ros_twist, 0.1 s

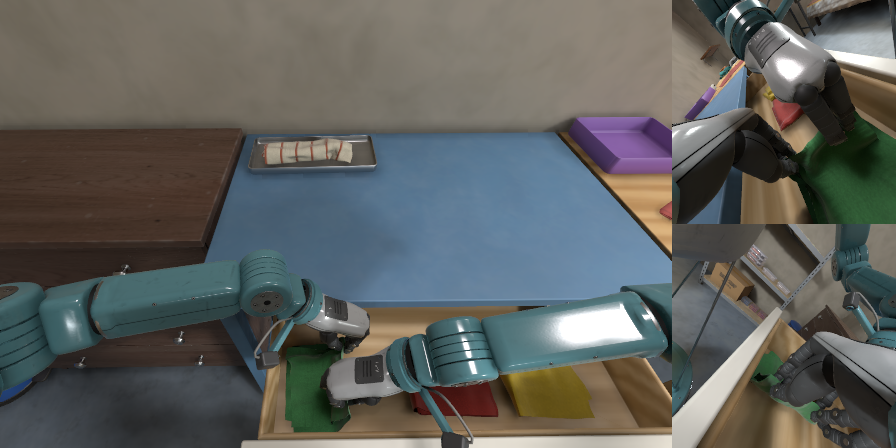R 322 -12 720, 1 16 -99, 6 99 16, 1, tips 14 35 125, 20 51 125, 3 51 126. L 408 -17 720, 0 -3 -100, -8 100 -4, 0, tips 14 -34 125, 22 -48 125, 4 -51 125. Base. Head 0 47. Camera 186 0 1271, 68 0 -73, 0 -100 0

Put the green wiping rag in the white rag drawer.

right_twist: {linear: {x: -0.004, y: -0.091, z: -0.052}, angular: {x: -0.08, y: 0.00, z: 0.00}}
right_gripper: {position: 0.000}
right_thumb: {thumb_x: 0.000, thumb_y: 0.000, thumb_z: 0.000}
right_index: {index_x: 0.000, index_y: 0.000, index_z: 0.000}
right_middle: {middle_x: 0.000, middle_y: 0.000, middle_z: 0.000}
left_twist: {linear: {x: 0.000, y: -0.087, z: -0.051}, angular: {x: 0.00, y: 0.00, z: 0.00}}
left_gripper: {position: 0.000}
left_thumb: {thumb_x: 0.000, thumb_y: 0.000, thumb_z: 0.000}
left_index: {index_x: 0.000, index_y: 0.000, index_z: 0.000}
left_middle: {middle_x: 0.000, middle_y: 0.000, middle_z: 0.000}
cmd_vel: {linear: {x: 0.000, y: 0.000}, angular: {z: 0.00}}
head: {pan: 0.00, tilt: 0.00}
